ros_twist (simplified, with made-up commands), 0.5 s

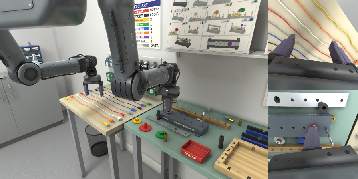R 419 -361 844, 0 0 -100, 38 92 0, 0. L 482 107 876, 0 0 -100, 0 100 0, 94. Base. Camera -409 -407 1261, 90 25 -35, 25 -97 -5

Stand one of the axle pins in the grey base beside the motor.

right_twist: {linear: {x: 0.042, y: -0.020, z: 0.079}, angular: {x: 0.00, y: 0.00, z: 0.09}}
right_gripper: {position: 0.024}
left_twist: {linear: {x: 0.000, y: 0.000, z: 0.000}, angular: {x: 0.00, y: 0.00, z: 0.00}}
left_gripper: {position: 0.094}
cmd_vel: {linear: {x: 0.000, y: 0.000}, angular: {z: 0.000}}
